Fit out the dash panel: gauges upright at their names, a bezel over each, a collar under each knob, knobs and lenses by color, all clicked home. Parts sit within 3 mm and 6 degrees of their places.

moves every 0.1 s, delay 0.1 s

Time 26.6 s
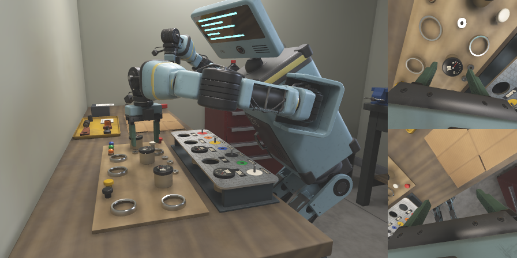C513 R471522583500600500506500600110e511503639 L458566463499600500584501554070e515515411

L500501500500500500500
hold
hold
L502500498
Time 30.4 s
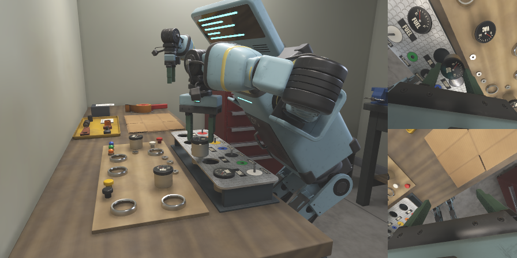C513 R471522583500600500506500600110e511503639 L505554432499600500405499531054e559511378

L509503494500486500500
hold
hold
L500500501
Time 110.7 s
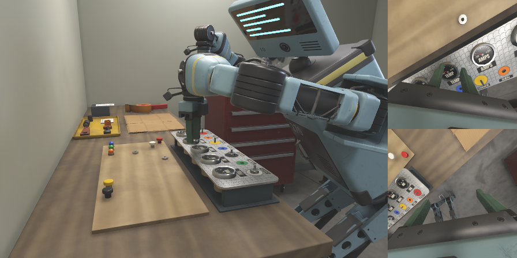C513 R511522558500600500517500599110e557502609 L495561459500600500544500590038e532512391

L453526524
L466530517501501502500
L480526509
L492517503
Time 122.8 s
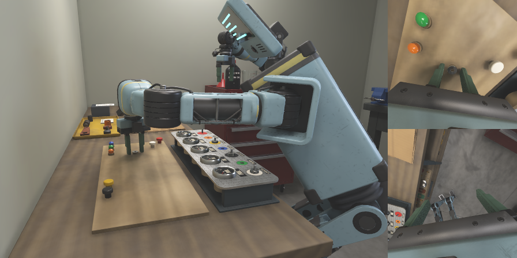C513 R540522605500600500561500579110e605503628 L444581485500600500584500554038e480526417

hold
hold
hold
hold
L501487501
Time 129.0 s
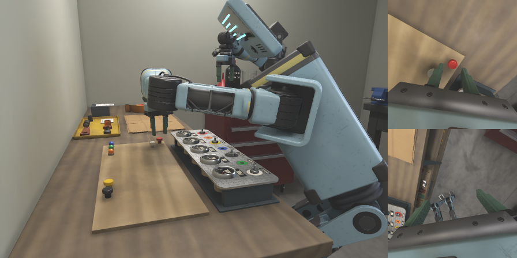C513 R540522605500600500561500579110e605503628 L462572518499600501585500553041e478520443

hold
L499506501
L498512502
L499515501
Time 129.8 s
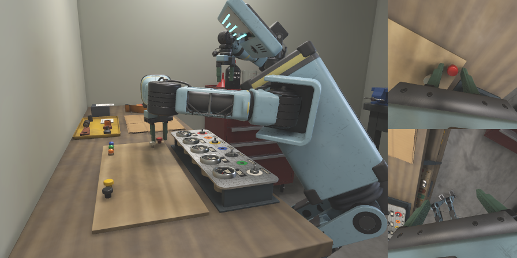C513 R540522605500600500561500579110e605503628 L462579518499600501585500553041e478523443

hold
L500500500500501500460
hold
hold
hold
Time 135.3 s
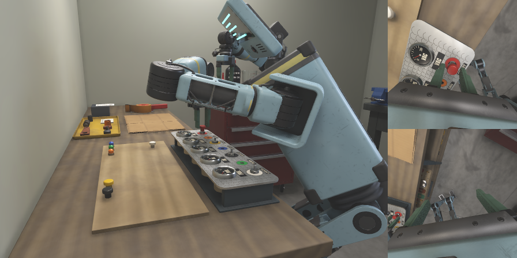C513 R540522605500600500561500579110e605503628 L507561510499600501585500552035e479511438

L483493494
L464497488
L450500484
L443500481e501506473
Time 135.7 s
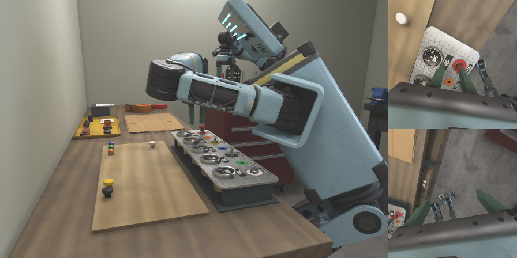C513 R540522605500600500561500579110e605503628 L496557506499600501585500552035e479512430

L440500481500500500500e502504476
L440500481
L440501481
L440503481
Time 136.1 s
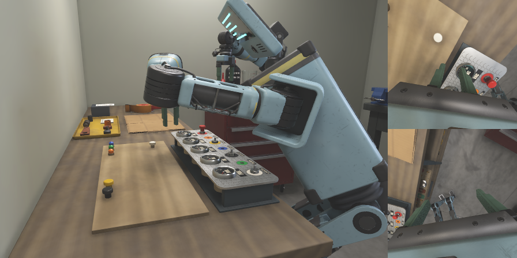C513 R540522605500600500561500579110e605503628 L473558498500600501585500552035e480514422

L440508481501500501500
L440513481e499507500
L440517481e497506507
L440518482e496507515
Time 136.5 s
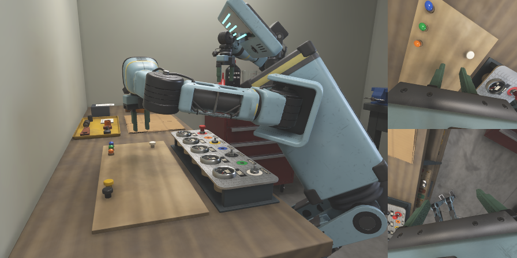C513 R540522605500600500561500579110e605503628 L446561489500600501585499552035e480517420

L448519485
L463518489
L478514495
L491510499
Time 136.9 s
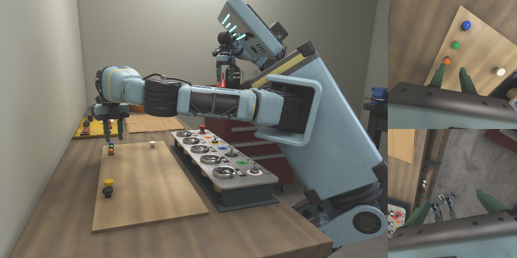C513 R540522605500600500561500579110e605503628 L424569482500600501585499552035e478521427

L499505501
hold
L500501501
hold
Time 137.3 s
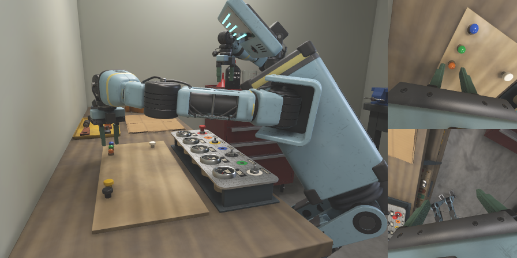C513 R540522605500600500561500579110e605503628 L422572481499600501585500552035e478522428

hold
hold
L501506499
L501512498499500500500
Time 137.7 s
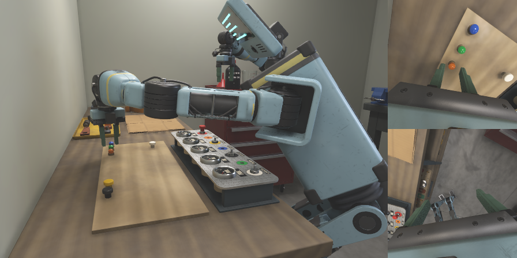C513 R540522605500600500561500579110e605503628 L422572481499600501585500552035e478523428

L500514498
L500513499
L500509499
L500504499
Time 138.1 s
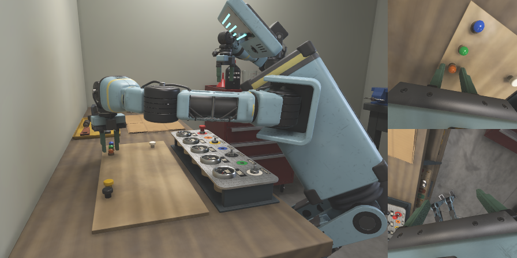C513 R540522605500600500561500579110e605503628 L422579481499600500585501552035e478526427

L500501500
hold
L500500500500500500465
hold
hold
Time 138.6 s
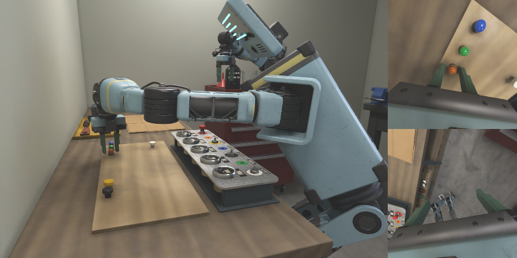C513 R540522605500600500561500579110e605503628 L422579481499600500585501552033e478526427

hold
hold
hold
L501487500
L504473501
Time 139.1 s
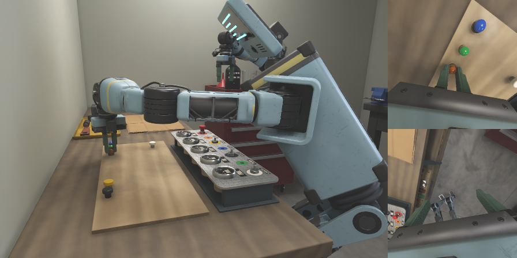C513 R540522605500600500561500579110e605503628 L422579480499600500585501552017e478526427

L516461502e502479493
L530459503
L545470505
L555487507
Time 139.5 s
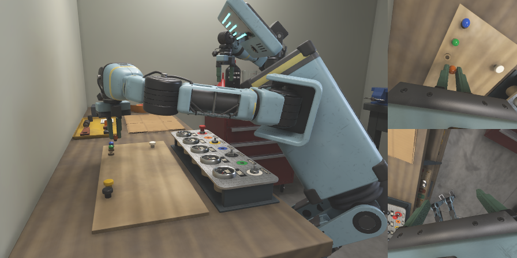C513 R540522605500600500561500579110e605502628 L429564482498600500585501552017e479518423

L558497507e505497480
L559500507499500498500e505497483
L560501507e503499490
L560501508e502499494
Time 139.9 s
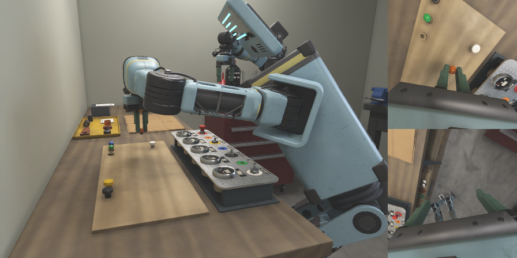C513 R540522605500600500561500579110e605503628 L454560485498600500585501552017e481517414

L560501508e501498498
L560501508e500496503
L560502508e499495506
L559502508e498494512
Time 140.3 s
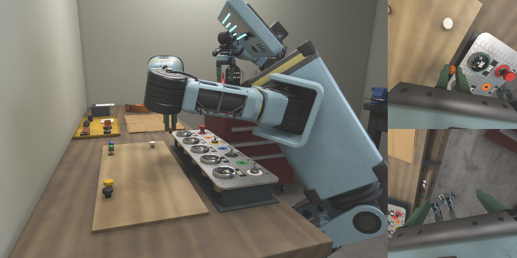C513 R540522605500600500561500579110e605502628 L480560488499600500585501552017e482515412

L558503508e497493517
L554504508499500500500e496491522
L541506506
L525507504500500499500
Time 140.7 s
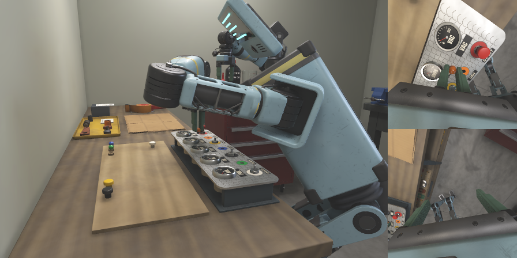C513 R540522605500600500561500579110e605503628 L505561492498600500585501552017e481512420

L512505502
L504503501
hold
L500501500
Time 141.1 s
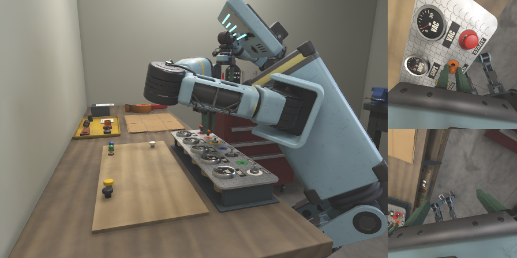C513 R540522605500600500561500579110e605503628 L512563493499600500585501552017e480512423

L499501500
hold
hold
hold
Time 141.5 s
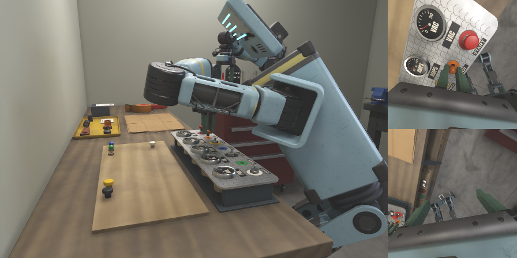C513 R540522605500600500561500579110e605503628 L512563493499600500585501552017e480512423

hold
L501502501501500500500
L501505501
L500507501
L500507500
L500507500
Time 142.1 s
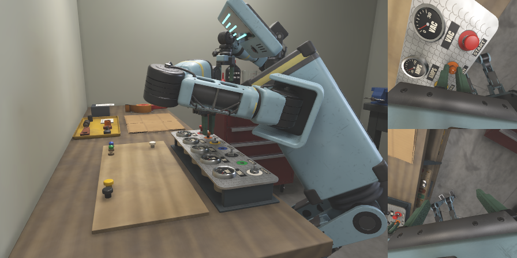C513 R540522605500600500561500579110e605503628 L512565493499600501585500552017e480513423

L500508500
L500510500
L500515500
L499515500
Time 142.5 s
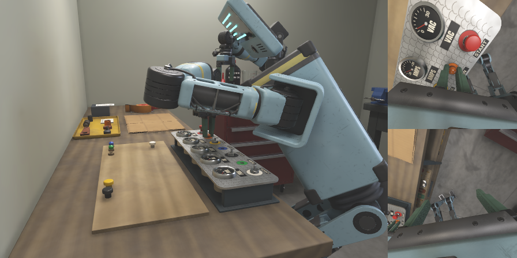C513 R540522605500600500561500579110e605503628 L512567493499600501585500552017e480514423

L499515500
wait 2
L499508500
L500503500500500500500
L500500500
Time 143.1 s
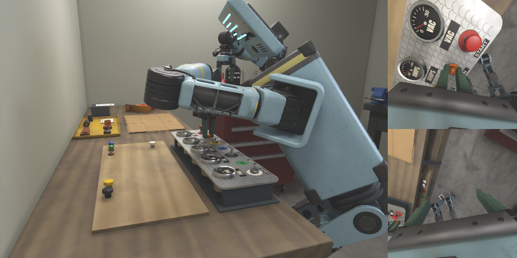C513 R540522605500600500561500579110e605503628 L512568493499600501585500552017e480515423

L500499500
hold
L499498500
hold
hold
L500500500
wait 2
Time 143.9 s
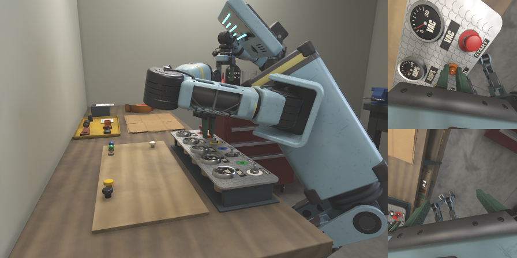C513 R540522605500600500561500579110e605503628 L512568493499600501585500552017e480515423

hold
L500500500500500500511
hold
hold
hold
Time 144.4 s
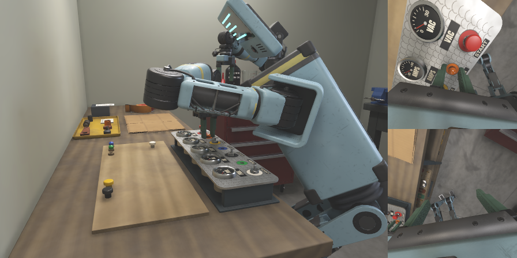C513 R540522605500600500561500579110e605503628 L512568493499600501585500552028e480515423

L500497500
L500491500
L498486500
L495487500
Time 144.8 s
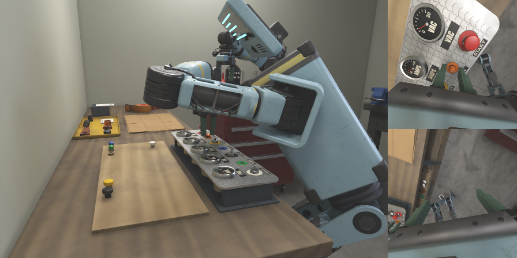C513 R540522605500600500561500579110e605503628 L512565493499600502585500552028e480514423

L484492500500500500506
L464496500
L447499500
L438500501500501500500e501508488
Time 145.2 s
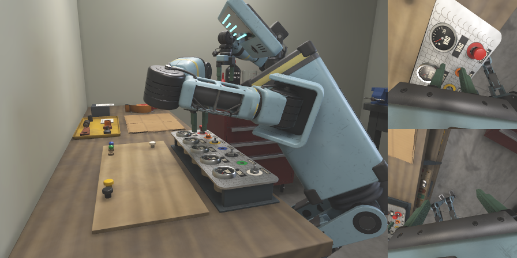C513 R540522605500600500561500579110e605503628 L501562493499600501585500552034e480514420

L435500501500501500500e501504492
L435500501e500503497
L434501500e498505505
L434502501e497504510
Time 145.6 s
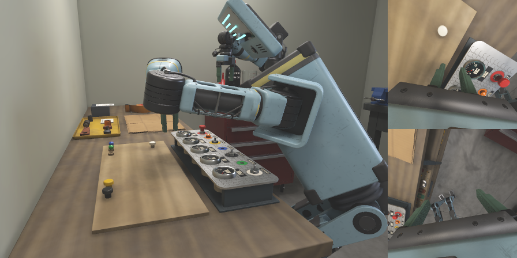C513 R540522605500600500561500579110e605503628 L472562493500600501586500552034e481517417

L435505501501501501500e496504515
L434509501501501501500e496505520
L437512501e495505527
L443511502
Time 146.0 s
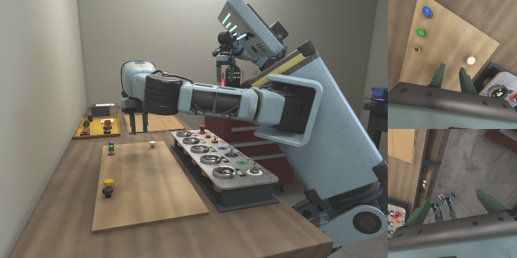C513 R540522605500600500561500579110e605503628 L443565493500600501586499551034e479519423

L448510502
L456511501
L465512501
L479510502
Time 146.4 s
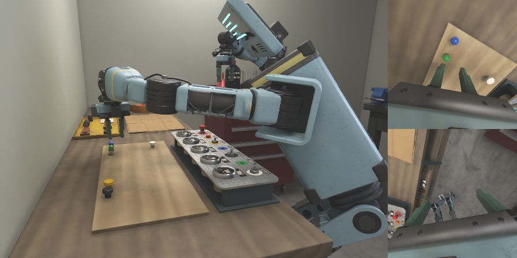C513 R540522605500600500561500579110e605502628 L422569492500600501586499551034e478521438

L491507502
hold
L500501501
hold
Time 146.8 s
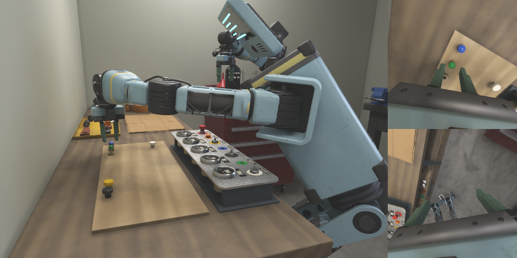C513 R540522605500600500561500579110e605502628 L419572493500600501586500551034e478523444

hold
L500506499
L500512499499501500500
L500515499
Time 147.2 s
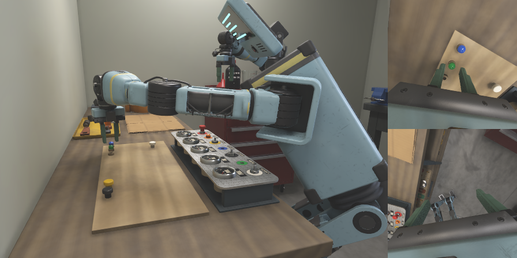C513 R540522605500600500561500579110e605502628 L419574493500600500586500550034e478524443

L501514500
L500509500
L500504500
L500502500
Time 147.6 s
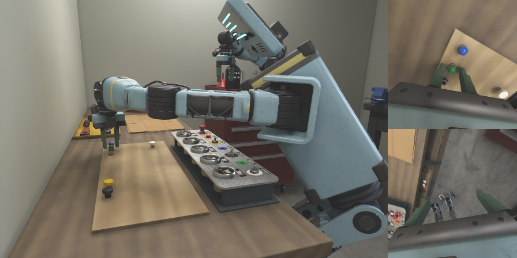C513 R540522605500600500561500579110e605503628 L419579493500600500587500550034e478526443

hold
L500500500500499500466
hold
L500500500500500500500
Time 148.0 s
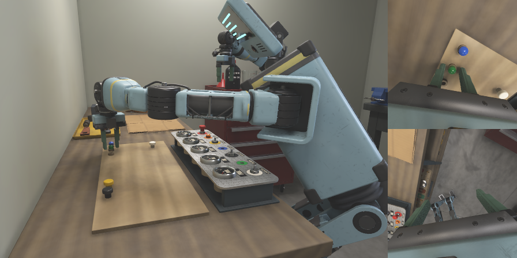C513 R540522605500600500561500579110e605502628 L419579493500600500586500551028e478526443

hold
hold
hold
L501487500
L506473500e501485494
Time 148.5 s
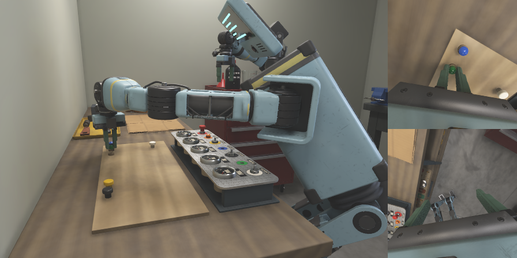C513 R540522605500600500561500579110e605502628 L419579493500600500586500550017e478526443

L521461500e501478481
L536457499e501477471
L548461499
L555471499
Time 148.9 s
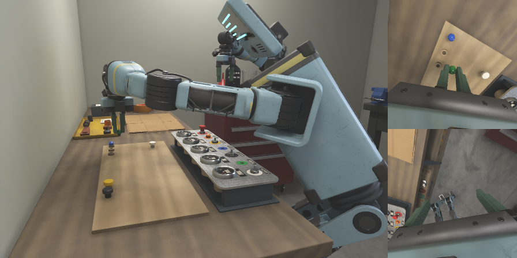C513 R540522605500600500561500579110e605503628 L430561493498600500586501551017e478518435

L560482499
L562493499499500498500e504495477
L564499499e504496481
L563500500e504497484
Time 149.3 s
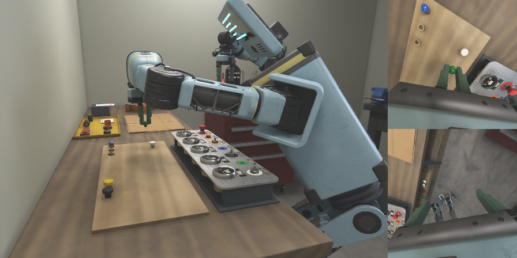C513 R540522605500600500561500579110e605503628 L456555493499600500586501550017e480514422

Re501498499 L564501500
L564501500
L564502500
L563505500499500499500
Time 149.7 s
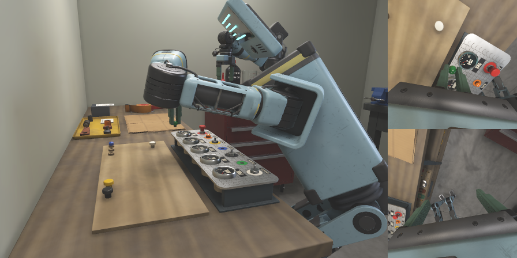C513 R540522605500600500561500579110e605502628 L484555493499600500586501550017e481512417

L564505500
L562504500
L552504500e500489519
L537504500
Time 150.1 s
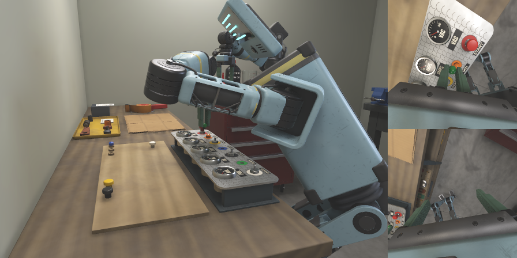C513 R540522605500600500561500579110e605502628 L511557493499600500586501550017e481510422

L520503500
L508502500500500500500
hold
hold
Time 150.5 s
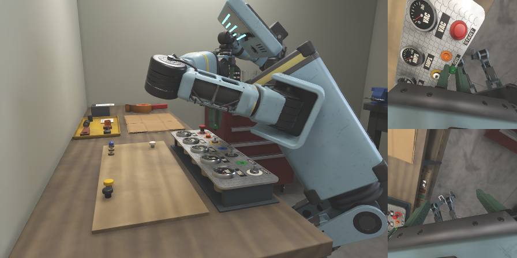C513 R540522605500600500561500579110e605502628 L519558493499600500586501550017e481508426

hold
B499502504
B495508512
B490515523
B486521534
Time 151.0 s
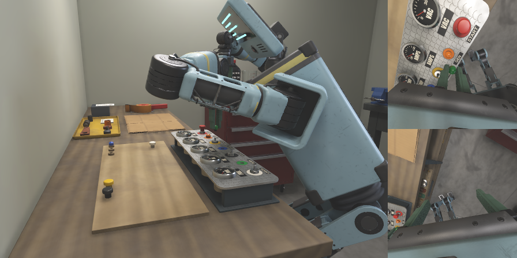C513 R537522602500600500560500580110e603502626 L519558489500600499585501553017e482508423

B483526542
L500500500 B480530548
B479531551
B479531552
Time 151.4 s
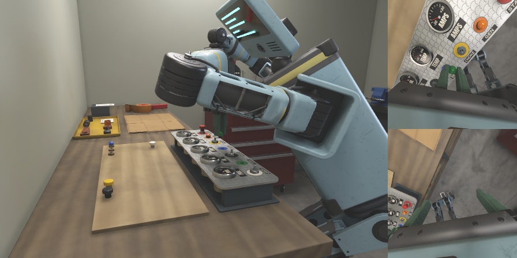C513 R525522576500600500548500588110e588502612 L521558463500600500577500563017e492508395

B479531550
B481528546
B484524539
B488518530
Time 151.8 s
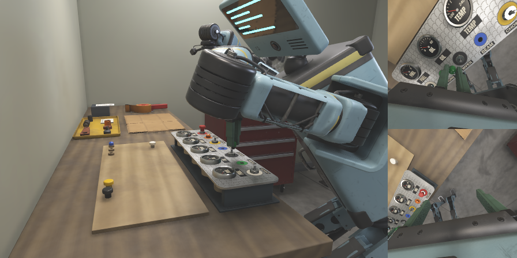C513 R515522547500600501535499594110e571502591 L528558434499600500567500574017e510508363

B492512520
B497505509
hold
hold
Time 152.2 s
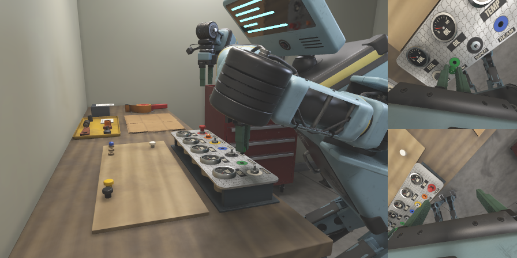C513 R513522537500600501530499595110e565502582 L532558425499600500563500578017e520508350

L500506503 B500500500
L501512504501500500500
L501512503
L500508502
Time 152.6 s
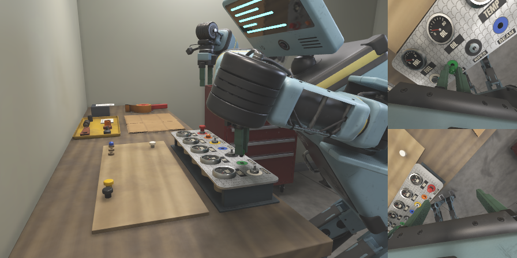C513 R512522538500600500530500595110e565502582 L532561427500600500563500578017e519509351

L500504501
L500502500
hold
hold
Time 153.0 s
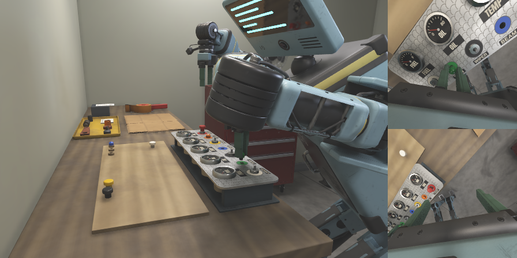C513 R512522538500600500530500595110e565502582 L532563427500600500563500578017e518510351

hold
hold
hold
L500500499
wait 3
L502502499
L503505498500500501500
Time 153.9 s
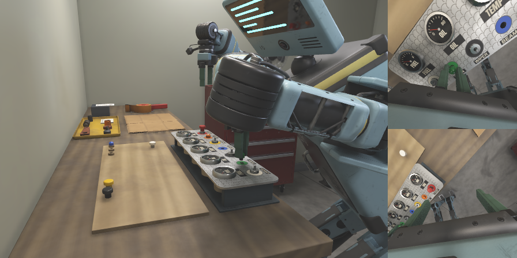C513 R512522538500600500530500595110e565502582 L532563427500600501563500578017e518510351

L502507499
L500508500
L500508500
L500509499
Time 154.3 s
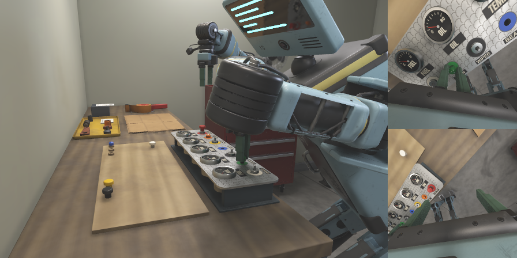C513 R512522538500600500530500595110e565502582 L533566426499600501563500578017e518512351

L500510499
L500514499
L500515499500500499500
L500515499
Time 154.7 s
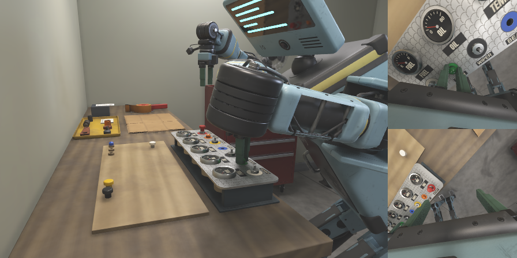C513 R513522538500600500530500595110e565502582 L532567426498600501563500578018e518513350

hold
hold
L500507499
L501502499
L501500499
